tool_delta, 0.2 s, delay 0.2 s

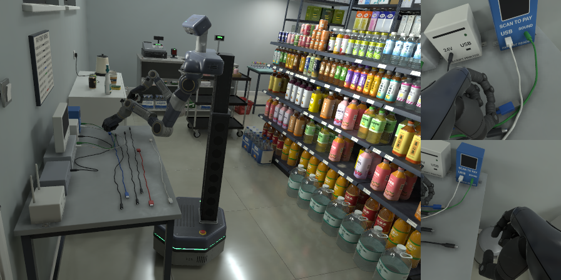R -464 595 2036, 2 94 -34, -100 0 -6, 13, tips 17 27 106, 17 67 108, 7 44 74, -10 40 66, -21 39 60. L -568 719 1798, -18 93 31, 87 0 48, 0, tips 18 -42 105, 22 -52 107, 6 -43 72, -10 -40 64, -21 -39 58. Base. Camera 752, 4 37 93, 99 -10 0

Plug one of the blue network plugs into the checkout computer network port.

R500500500500500500501t500499500i500500500m500500500r500500500l500500500 L468500515499500503509t499512501i496489501m500500503r500500502l500500502 B500500500
